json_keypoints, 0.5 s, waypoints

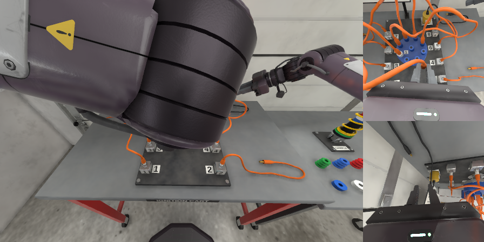R 670 -280 144, 40 67 -62, -91 36 -20, 24. L 390 -43 184, 55 -10 -83, -19 -98 0, 13. Base. Head 0 43. Camera 137 -3 441, 73 0 -69, 0 -100 0
{"right": {"points": [621.3, -361.2, 218.0, 689.6, -288.2, 148.1, 649.7, -272.3, 139.5]}, "left": {"points": [324.5, -30.9, 283.7, 387.2, -59.2, 184.0, 393.4, -26.9, 184.2]}, "base": [0.0, 0.0, 0.000], "head": [0.000, 0.752]}

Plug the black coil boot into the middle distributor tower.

{"right": {"points": [703.9, -380.7, 136.0, 767.8, -301.9, 68.3, 728.6, -282.2, 68.4]}, "left": {"points": [388.9, -41.7, 260.7, 453.1, -64.3, 161.3, 456.8, -44.6, 161.3]}, "base": [-0.1, 0.1, 0.000], "head": [-0.001, 0.752]}
